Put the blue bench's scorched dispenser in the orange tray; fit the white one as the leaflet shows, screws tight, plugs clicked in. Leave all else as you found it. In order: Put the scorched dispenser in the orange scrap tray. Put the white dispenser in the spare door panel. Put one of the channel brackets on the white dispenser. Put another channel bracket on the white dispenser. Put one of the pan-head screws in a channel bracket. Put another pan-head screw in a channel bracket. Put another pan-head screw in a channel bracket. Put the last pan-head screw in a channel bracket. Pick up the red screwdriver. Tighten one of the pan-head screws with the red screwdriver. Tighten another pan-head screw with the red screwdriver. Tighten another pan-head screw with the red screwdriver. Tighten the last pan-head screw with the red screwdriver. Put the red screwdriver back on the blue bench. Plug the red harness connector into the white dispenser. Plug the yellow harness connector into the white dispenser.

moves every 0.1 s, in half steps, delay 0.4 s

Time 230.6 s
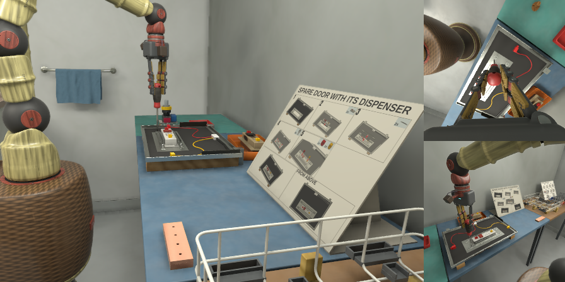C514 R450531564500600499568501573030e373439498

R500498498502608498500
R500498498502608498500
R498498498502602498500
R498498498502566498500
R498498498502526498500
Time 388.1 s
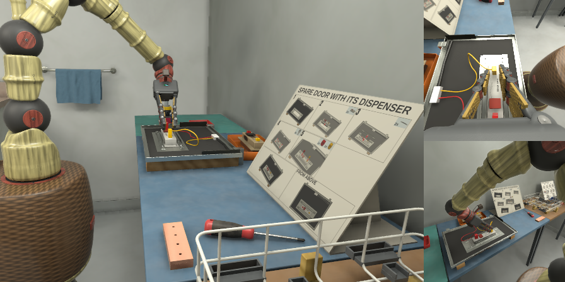C514 R466556531516575436403500476024e391449516

R505486485555502513500
R505486485543502508500
R502490490527500505500
R499494494514498503500
hold
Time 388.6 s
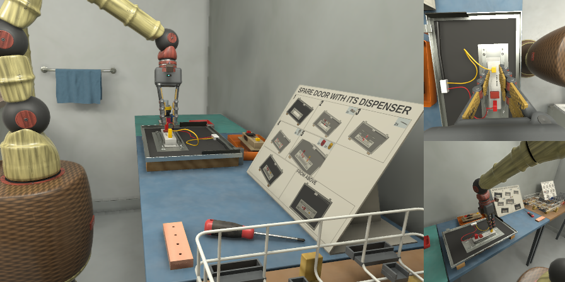C514 R467553526504598483403499476024e379442498

hold
hold
R496498497
hold
R497498495
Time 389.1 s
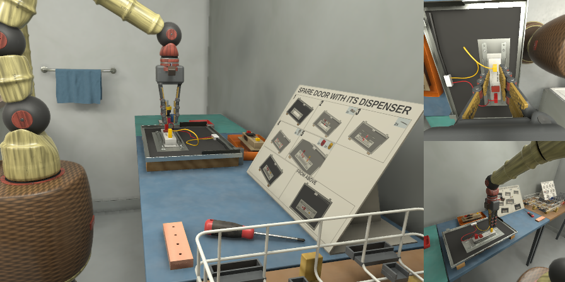C514 R468551525500600501403500475024e377441494

R497496495
hold
hold
hold
R498500498500500500476
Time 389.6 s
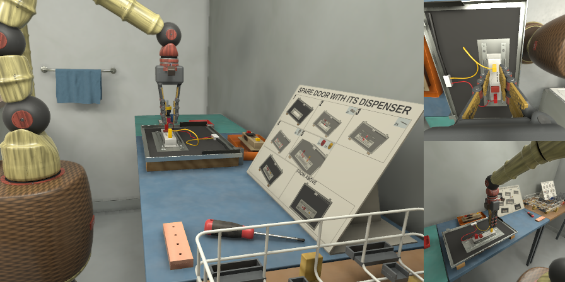C514 R468552524500600500403500475024e376441494

R498502498
R498504498
R498506498
R498510498
R498512498
R498514498
R498514498
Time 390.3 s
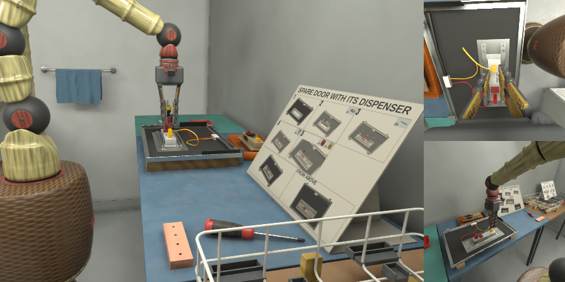C514 R468552524500600500403500475018e377441494

R498514500
R498514500
R496516497
R497520495
R497526495
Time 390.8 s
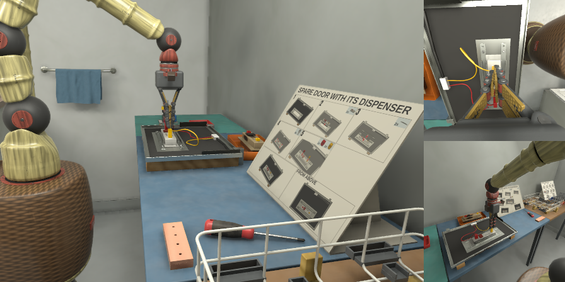C514 R468556524500600500403500475000e378442494

R498532498
hold
hold
R497512495500500502540
R497488495500500502540
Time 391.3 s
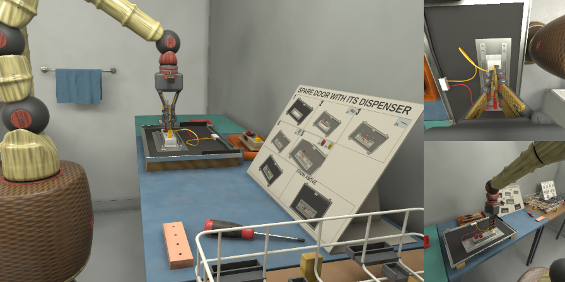C514 R468558524501600501403501475000e379442495

R497454495500500502540
R497416495500500498540
R493392497500500498540
R493394497500500500540
R500410498500500500540
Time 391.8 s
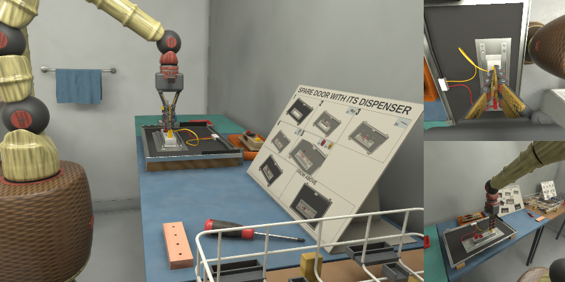C514 R468557524499600500403499475000e379442495

R502432498500500502540
R500462498500500502536
R498484498
hold
hold
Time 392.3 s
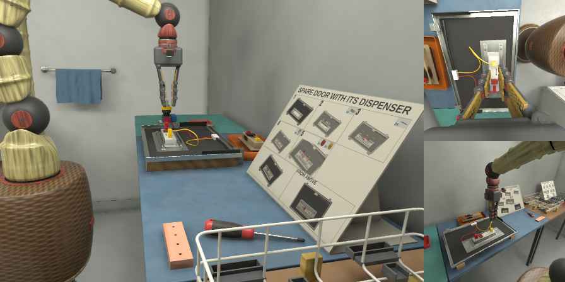C514 R467535524501600500403501475024e371439492

hold
hold
hold
hold
R500496498
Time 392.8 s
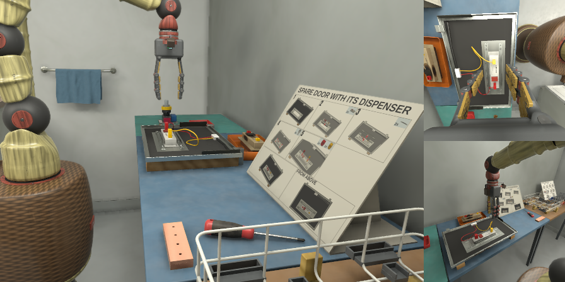C514 R467530524500600500403500475060e371439492

hold
hold
hold
hold
hold
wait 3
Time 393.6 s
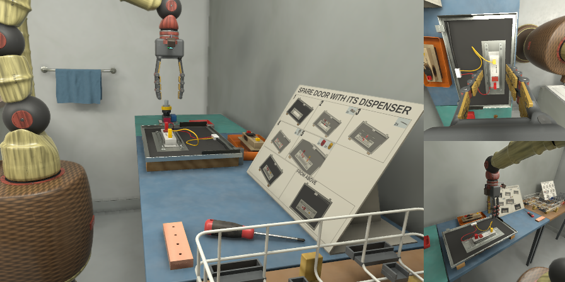C514 R468530524500600500403500475060e371439492

hold
hold
hold
hold
hold
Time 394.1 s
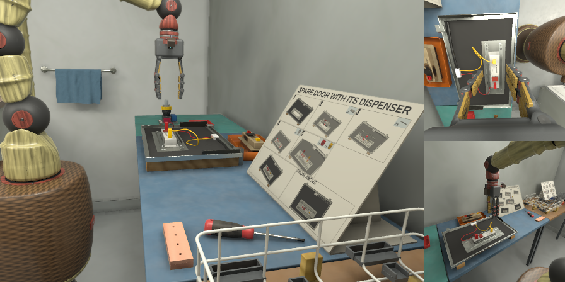C514 R468530524500600500403500475060e371439492

done
